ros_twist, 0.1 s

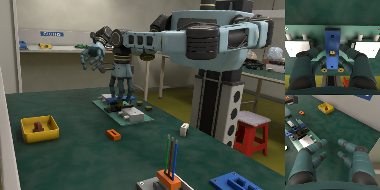R 406 -351 141, 65 48 -59, 59 -81 0, 24, tips 19 -20 131, 19 20 131, -19 21 131, -19 -20 131. L 408 -89 55, 0 0 -100, -16 -99 0, 28, tips 18 22 131, 19 -22 131, -19 -22 131, -19 22 130. Base. Camera 934 649 319, -63 -73 -27, -77 64 6

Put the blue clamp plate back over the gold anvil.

right_twist: {linear: {x: 0.000, y: 0.000, z: 0.000}, angular: {x: 0.00, y: 0.00, z: 0.00}}
right_gripper: {position: 0.024}
right_thumb: {thumb_x: 0.000, thumb_y: 0.000, thumb_z: 0.000}
right_index: {index_x: 0.000, index_y: 0.000, index_z: 0.000}
right_middle: {middle_x: 0.000, middle_y: 0.000, middle_z: 0.000}
right_ring: {ring_x: 0.000, ring_y: 0.000, ring_z: 0.000}
left_twist: {linear: {x: 0.002, y: -0.006, z: -0.031}, angular: {x: 0.00, y: 0.00, z: 0.00}}
left_gripper: {position: 0.013}
left_thumb: {thumb_x: 0.000, thumb_y: 0.000, thumb_z: 0.000}
left_index: {index_x: 0.000, index_y: 0.000, index_z: 0.000}
left_middle: {middle_x: 0.000, middle_y: 0.000, middle_z: 0.000}
left_ring: {ring_x: 0.000, ring_y: 0.000, ring_z: 0.000}
cmd_vel: {linear: {x: 0.000, y: 0.000}, angular: {z: 0.00}}
